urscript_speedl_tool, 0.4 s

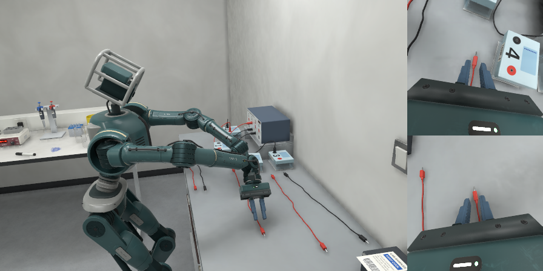R 162 716 1050, 8 71 -70, -99 0 -12, 22. L 107 717 1507, -8 71 70, 99 -1 12, 22. Base. Camera 765, -2 34 94, 100 6 0

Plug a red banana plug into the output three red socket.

speedl(in_tool([-0.002, -0.003, 0.076, 0.00, 0.00, 0.00]), a=5) # right
rq_move(205) # right
speedl(in_tool([-0.007, 0.002, 0.072, -0.01, -0.02, 0.01]), a=5) # left
rq_move(205) # left
set_base([0.000, 0.000, 0.000])
